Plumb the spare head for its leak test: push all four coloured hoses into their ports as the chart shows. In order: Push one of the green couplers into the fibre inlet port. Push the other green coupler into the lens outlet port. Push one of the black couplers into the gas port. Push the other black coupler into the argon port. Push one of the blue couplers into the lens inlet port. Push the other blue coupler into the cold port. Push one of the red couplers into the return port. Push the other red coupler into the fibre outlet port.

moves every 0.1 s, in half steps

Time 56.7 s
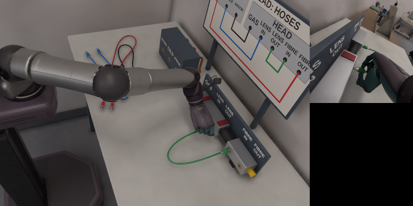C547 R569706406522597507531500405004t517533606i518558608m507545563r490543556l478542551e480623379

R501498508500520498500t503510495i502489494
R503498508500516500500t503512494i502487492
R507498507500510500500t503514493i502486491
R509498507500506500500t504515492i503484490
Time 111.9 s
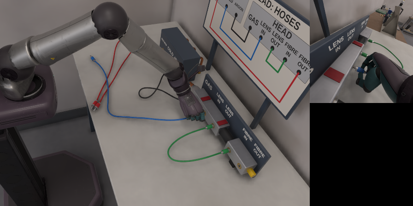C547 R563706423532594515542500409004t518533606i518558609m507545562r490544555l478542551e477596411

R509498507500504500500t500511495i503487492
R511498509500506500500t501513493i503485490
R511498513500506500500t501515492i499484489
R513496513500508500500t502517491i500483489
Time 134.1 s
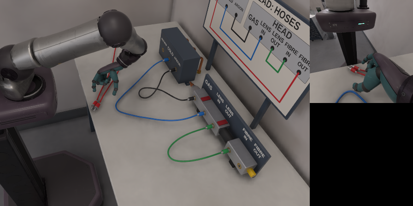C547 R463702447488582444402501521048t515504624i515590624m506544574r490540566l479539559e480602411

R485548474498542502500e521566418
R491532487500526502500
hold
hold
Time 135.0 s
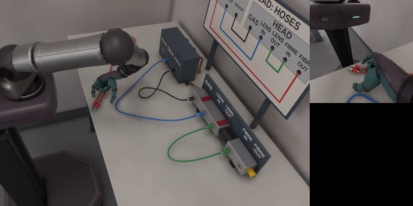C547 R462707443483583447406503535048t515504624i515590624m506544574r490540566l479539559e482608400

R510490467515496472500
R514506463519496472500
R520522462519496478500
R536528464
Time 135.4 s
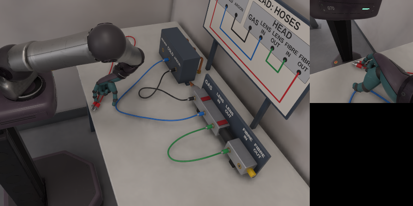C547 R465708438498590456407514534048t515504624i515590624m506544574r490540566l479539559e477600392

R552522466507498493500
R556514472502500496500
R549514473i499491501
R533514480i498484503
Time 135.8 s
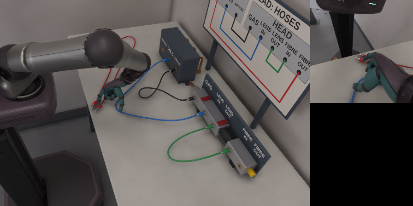C547 R473710434498591459407513534056t515504624i517605621m506544574r490540566l479539559e476602388

R520512486i498478504
Ri498478503
Ri498476503
Ri498475502
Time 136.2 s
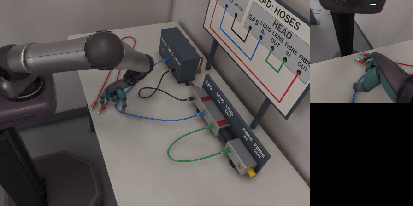C547 R474710433497591460407512534052t515504624i516598624m506544574r490540566l479539559e477603387

Ri498476501
Ri498476500
hold
Ri500509500
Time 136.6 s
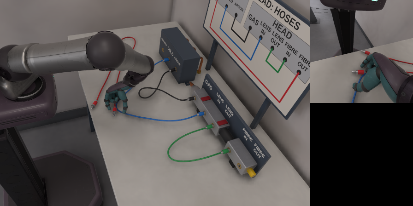C547 R476712432500591459407515534040t515504624i515573624m506544574r490540566l479539559e477603388

Ri501515500
hold
R498492500t501505495i501497487
R498484500t501510487i501491483
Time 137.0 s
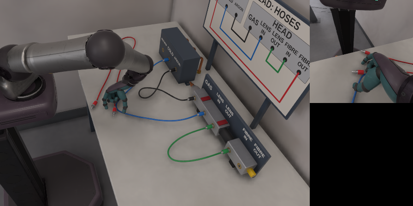C547 R476711432501591458407516534043t516506623i515584622m506544574r490540566l479539559e476602388

R498480500500496502500t500510484i501492486
R498484498498492504500t500510488i501491494
R498490496497488506500t501510494i501490499
R500496496497484506500t501510498i500495500
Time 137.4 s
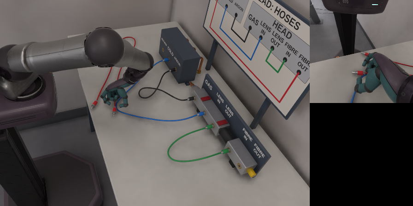C547 R476708432501591458406515530023t516520607i517571607m506544574r490540566l479539559e476601389

R498502496495482506500t500503499i500497500
R498504496495482507500
R498504496495480507500t500499500
R498504496497480508500t500501501
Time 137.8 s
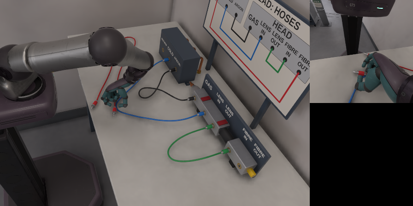C547 R476709431502590455402511519018t517523606i517568608m506544574r490540566l479539559e478603392

R498506496497482508500t500502500i500497499r500500499
R498506496495484507500i500499500r501500500
R498506496495484506500t501503499i501496499m500500499r500500499l500500499
R498504496495486506500t501501500i500501500m500500501r500500501l500501500
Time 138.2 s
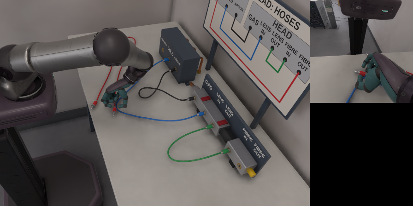C547 R476710431502589454401507508014t517526606i518566607m506544574r491540566l479539559e480605395

R498504496498488504500m500500501l500500501
R498502498498490504500i499502501l500500501e506512503
R498502498498492504500
R498502498500494504500
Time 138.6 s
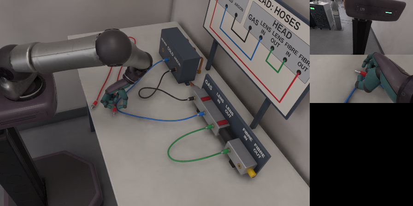C547 R476710430503588452400504501015t518526606i517568608m506544575r490540567l479539560e481607396

R498500498500496502500
hold
hold
hold
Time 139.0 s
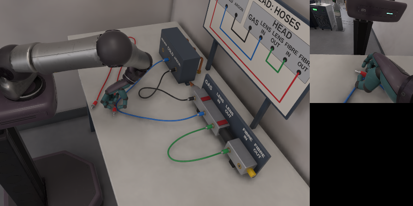C547 R476710430503588452400503499015t518526606i517568608m506544575r490540567l479539560e481608396

R499494510500500502500
R498494518500502504500
R496512522
R496534516500502504500
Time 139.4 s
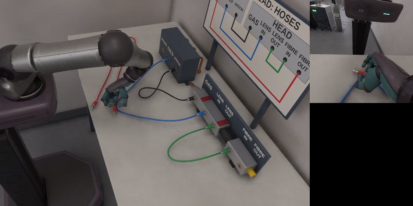C547 R475711433501588452400501500015t518526606i517568608m506544575r490540567l479539560e482609398

R495542506
R498536498
R496522496
R498510496
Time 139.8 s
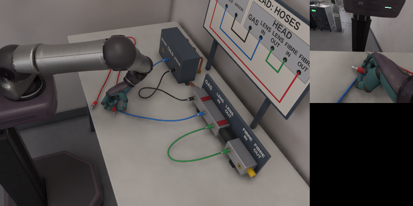C547 R475717433500588452400500501015t518526606i517568608m506544575r490540567l479539560e484614400

hold
Rt499500501
hold
Rt499504501i500495500
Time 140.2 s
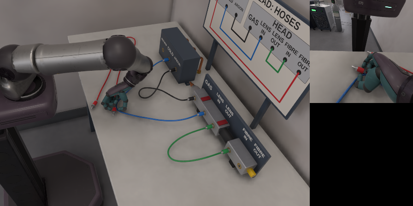C547 R475717433500588452400501500014t518527606i517567608m506544575r490540567l479539560e484614400

R496504498i501495500
R494506495t500503501i501495500
R493508495t499498501i501495500
Ri501495500
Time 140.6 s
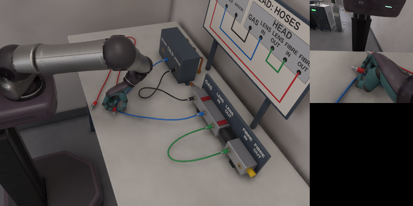C547 R475717433501588452400501500010t518528605i518561608m506544575r490540567l479539560e484614400

R494508495t499501501i500498499m500500499r500500499
Rt500507499i501494496m500500497r500500497l500500498
Rt500512497i502490494l501500497
Rt500515495i502487493m500500497r500500497
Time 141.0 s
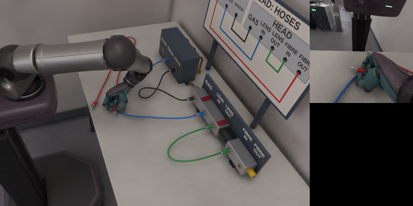C547 R475717433501588452400501500005t519531605i519557606m506544572r490540564l479539558e484614400

Rm500500497r500500497l501501497
Rt500514495i502489495m500500497r500500497
Rm500500497r500500497l500500498
Rt500514494i503488494m500500497r500500497l500500498
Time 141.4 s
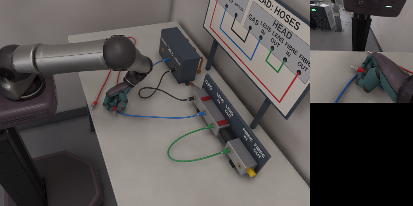C547 R475717433501588452400501500003t520533605i519557606m506544568r490540560l479540555e484614400

R494502497i503487494m500500497l500500498
R494494495m500500497r500501497l500501498
R495484493
R495474491t500515493i503486493m500501498l500501498
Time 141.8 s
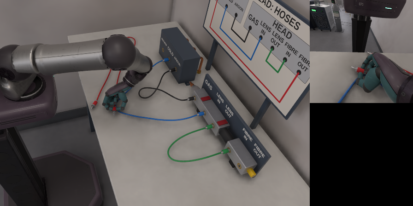C547 R475716432500588452400501500003t519533606i518558607m506544564r491541557l479541552e483613399

R497476494t501515492m500501498r499501499
hold
hold
Rr500502499l500501500
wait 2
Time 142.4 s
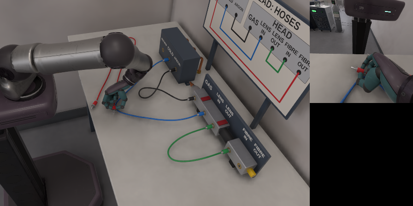C547 R475713432500588452400501500003t518533607i518557608m506545563r490543556l478542551e482611398

hold
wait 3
R502490502498492500500t501517490i503484490
R506480503496484500500
R509468507494472499500i503483490
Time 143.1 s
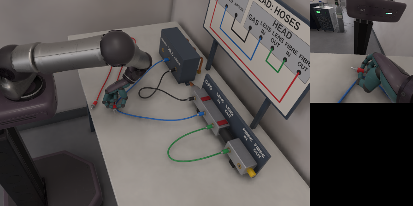C547 R475711432503587451400500495003t518533606i520558608m506545563r490543556l478542551e482610400

R513460508490464499500t502517490i503483489
R517452512488460499500
R522446519484460496500
R534438538478468496500
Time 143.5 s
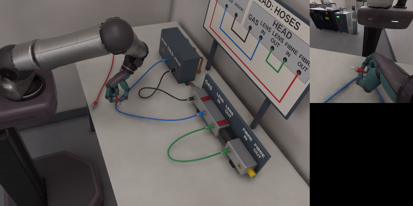C547 R479703435516583447404500471003t518533606i518557608m506545563r490543556l478542551e481605408

R546432560475480493500
R555434581473486491500
R558442593475486491500e486504621
R555456603481478492500e472498638
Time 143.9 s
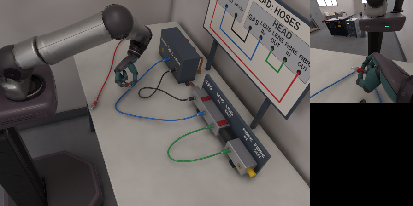C547 R490692449526573437408500462003t518533606i518557608m506545563r490543556l478542551e480604425

R551468604489468495500e462496639
R545478602494460495500e456496626
R540486593496456498500e451498611
R534492588498454498500e453502597
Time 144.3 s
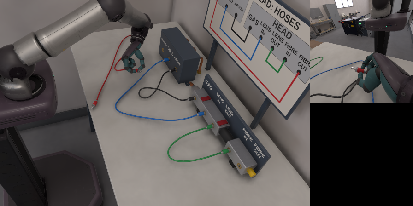C547 R498688467541570442419499442003t518533606i518557608m506545563r490543556l478542551e472603447

R531494584500454498500e452502585
R527498582502454500500e458506570
R525500579502454500500
R519502577500454500500
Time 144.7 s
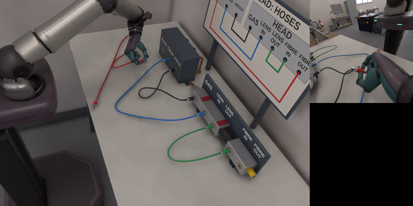C547 R504688483556570456438500422003t518533606i518557608m506545563r490543556l478542551e465604460

R518504574500454498500
R514506572500454498500
R512508572502454500500
R508512569502454500500
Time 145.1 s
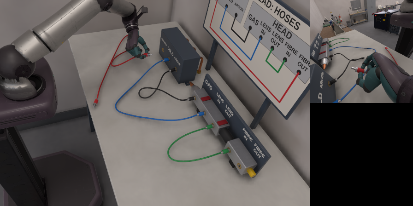C547 R507689497566570473462500407003t518533606i518557608m506545563r490543556l478542551e460607467

R506514569502454502500
R506516567502454504500
R506518567501456506500
R505524563503458510500
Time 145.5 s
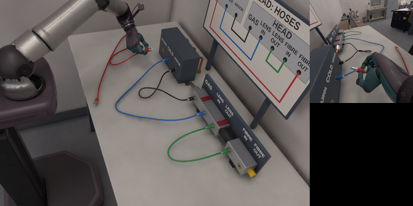C547 R508693510569572492488499401003t518533606i518557608m506545563r490543556l478542551e457608471

R503530559502458516500
R506534551501460522500
R511536544499464526500
R520536536497466528500
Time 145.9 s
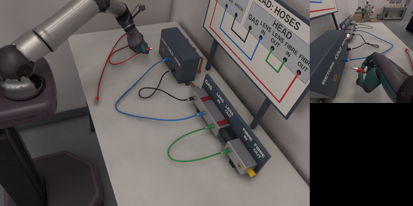C547 R509699520558581506512499401003t518533606i518557608m506545563r490543556l478542551e458611472

R531534532497468528500
R537528524495470528500
R540520519495472524500
R537514512496478520500
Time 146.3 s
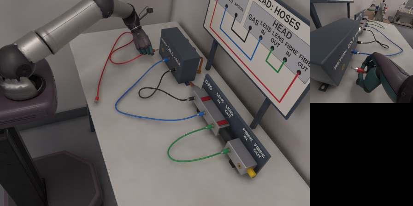C547 R515705525543590512530499405003t518533606i518557608m506545563r490543556l478542551e461616471

R529510507496484514500
R516506504
hold
hold
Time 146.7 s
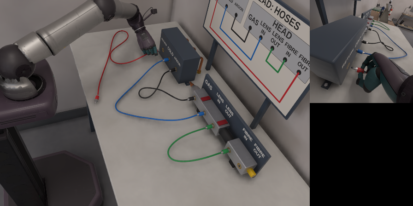C547 R518706526538592513535499406003t518533606i518557608m506545563r490543556l478542551e462618471

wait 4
R498496498
hold
hold
hold
R504498496
R510498497
R512498497
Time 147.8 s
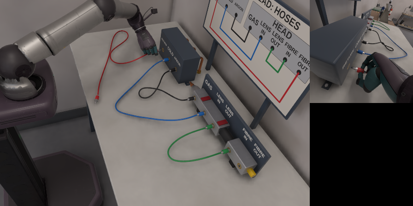C547 R519706526538592513535499406003t518533606i518557608m506545563r490543556l478542551e462618471

R512498499
R510498501
R508498501
R506498501
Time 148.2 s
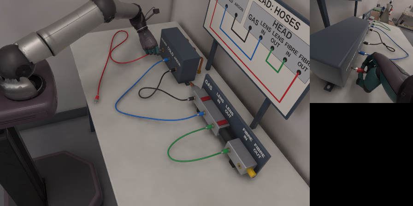C547 R521706527538592513535499406003t518533606i518557608m506545563r490543556l478542551e462620471

R504496500
R502496500500500502500
hold
R500498498
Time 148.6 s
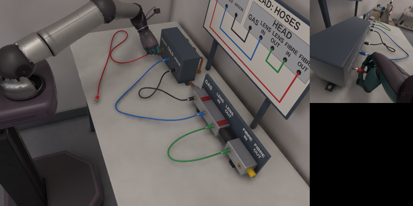C547 R521706527537592513535499406003t518533606i518557608m506545563r490543556l478542551e462621471

hold
hold
R500496498502502500500
R500496500502504500500
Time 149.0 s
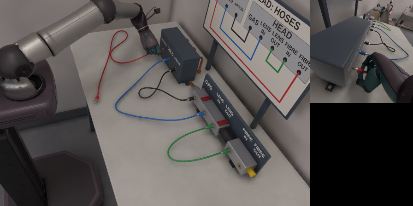C547 R521706527537592513534500406003t518533606i518557608m506545563r490543556l478542551e462621471

R502496500500506500500
R504498500500506500500
R508498501
R510498501500504500500
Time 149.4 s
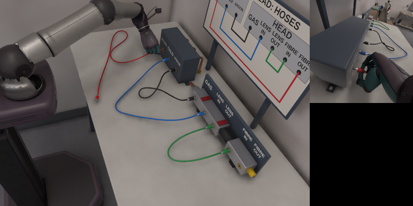C547 R522706528537592512531500405003t517533606i518557608m506545563r490543556l478542551e462623472

R512496501500504500500
R512498501500506498500
R514496504500508498500
R518498504500510498500
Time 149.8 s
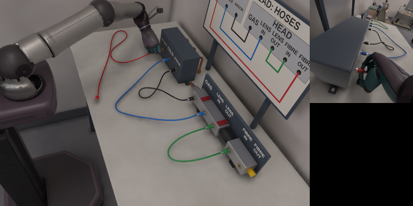C547 R523706528538592510527499404003t516534606i518558608m506545563r490543556l478542551e461626474

R520496504500512500500
R520498504500510500500
R514498502500508500500
hold
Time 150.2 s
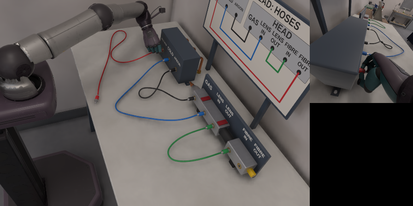C547 R525706529538592508522499402003t515534606i518558608m506545563r490543556l478542551e459632477

hold
hold
R502496496500488500500
R495496491500476500500
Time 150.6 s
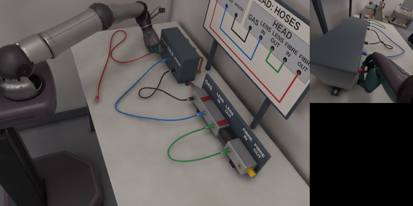C547 R525706529538592509525499403003t516534606i518558608m506545563r490543556l478542551e460631476

R489496489502472500500
R485496488502476500500
R485496490500484500500
hold
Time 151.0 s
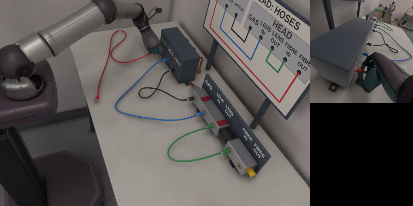C547 R524706528537592515537500407003t519533607i518557608m506545563r490543556l478542551e463621471

R489498493
hold
hold
R494498495t500514493i503487493
R498498498t500505498i501495498
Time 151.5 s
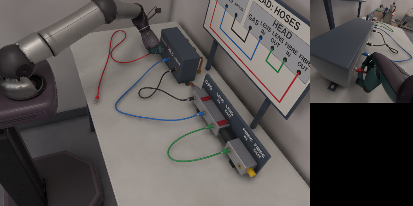C547 R524706528537592515538499408003t519533607i518557608m506545563r490543556l478542551e463621471

R500498498t500499500i500501500
R500498500t500497500i500503499
Rt500495500i499504499
Rt499492500i499509499m500499505r500498503l501498503
